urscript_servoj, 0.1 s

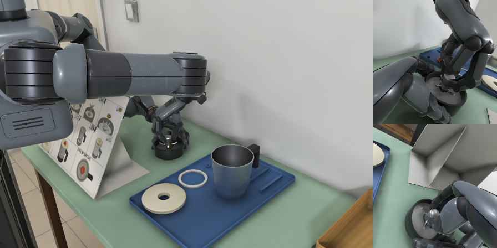R joints 81 12 -85 74 120 -81 -101, 411 117 63, 0 -1 -100, -99 16 0, 17, tips 15 30 123, 25 62 125, 6 64 124, -14 43 57. L joints 45 76 -102 109 39 29 74, 419 138 21, -27 -79 -55, -92 38 -9, 90, tips 16 7 123, 29 -102 125, 6 -97 126, -14 -43 56. Torso joints 676. Base. Camera 140 -845 618, 29 84 -45, 94 -35 -4
servoj([1.4080, 0.2163, -1.4811, 1.2925, 2.1025, -1.4160, -1.7545]) # right
rq_move(210) # right
set_thumb([0.015, 0.030, 0.123]) # right
set_index([0.025, 0.062, 0.125]) # right
set_middle([0.006, 0.064, 0.124]) # right
set_ring([-0.014, 0.043, 0.057]) # right
servoj([0.7854, 1.3323, -1.7791, 1.8957, 0.6834, 0.5097, 1.2988]) # left
rq_move(16) # left
set_thumb([0.016, 0.007, 0.123]) # left
set_index([0.029, -0.102, 0.125]) # left
set_middle([0.006, -0.097, 0.126]) # left
set_ring([-0.014, -0.043, 0.056]) # left
set_torso([0.676])
set_base([0.000, 0.000, 0.0000])

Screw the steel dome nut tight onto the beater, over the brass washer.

servoj([1.3946, 0.2929, -1.4827, 1.3777, 2.1096, -1.2901, -1.5919]) # right
rq_move(248) # right
set_thumb([0.022, 0.063, 0.108]) # right
set_index([0.023, 0.043, 0.118]) # right
set_middle([0.006, 0.046, 0.116]) # right
servoj([0.7839, 1.3339, -1.7769, 1.8999, 0.6858, 0.5073, 1.2965]) # left
rq_move(56) # left
set_thumb([0.018, -0.013, 0.126]) # left
set_index([0.028, -0.089, 0.127]) # left
set_middle([0.005, -0.090, 0.126]) # left
set_torso([0.675])
set_base([0.000, 0.000, 0.0001])
